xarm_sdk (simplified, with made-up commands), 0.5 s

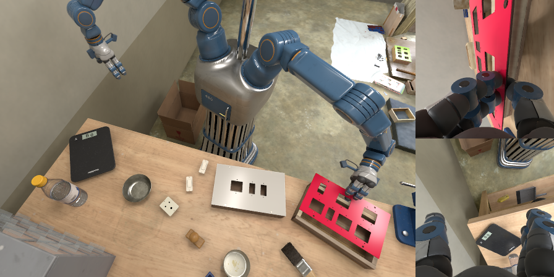R 420 -400 242, 0 0 -100, 0 100 0, 115, tips 0 -72 116, 15 70 117, -15 70 117. L 237 682 78, 94 5 -33, -33 -1 -94, 0, tips 0 29 119, 15 13 104, -15 13 104. Camera 715 384 845, -39 -32 -87, -61 79 -1
right.set_servo_cartesian([420.1, -400.1, 241.5, 180.0, 0.0, 180.0])
right.set_gripper_position(850)
right.move_thumb(0.0, -71.7, 115.7)
right.move_index(15.3, 70.5, 117.4)
right.move_middle(-15.3, 70.5, 117.4)
left.set_servo_cartesian([236.5, 682.2, 77.9, -109.5, 0.3, -87.2])
left.set_gripper_position(0)
left.move_thumb(0.0, 28.5, 119.2)
left.move_index(15.2, 12.7, 104.1)
left.move_middle(-15.2, 13.2, 104.2)

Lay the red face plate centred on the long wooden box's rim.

right.set_servo_cartesian([419.9, -400.2, 241.5, 180.0, 0.0, 180.0])
left.set_servo_cartesian([236.8, 682.5, 74.8, -109.4, 0.4, -87.1])
left.set_gripper_position(17)
left.move_thumb(0.0, 36.0, 117.2)
left.move_index(15.2, 5.2, 110.1)
left.move_middle(-15.2, 5.8, 110.2)
